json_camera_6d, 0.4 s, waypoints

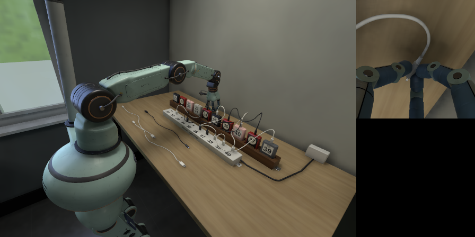R 247 -62 1197, 13 81 57, 88 -36 32, 4, tips 0 -14 146, 6 5 144, -6 6 144. Base. Camera 556, 3 -88 -48
{"arm": {"position": [0.247, -0.062, 1.197], "rotation": [-0.463, -0.461, 0.757, 0.877, -0.363, 0.316], "gripper": 0.004, "thumb": [0.000, -0.014, 0.146], "index": [0.006, 0.005, 0.144], "middle": [-0.006, 0.006, 0.144]}, "base": [0.000, 0.000, 0.000]}

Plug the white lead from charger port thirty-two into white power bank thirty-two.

{"arm": {"position": [0.200, -0.179, 1.106], "rotation": [-0.441, -0.471, 0.764, 0.885, -0.372, 0.282], "gripper": 0.000, "thumb": [0.000, -0.002, 0.140], "index": [-0.004, -0.002, 0.137], "middle": [0.005, -0.002, 0.136]}, "base": [0.000, 0.000, 0.000]}
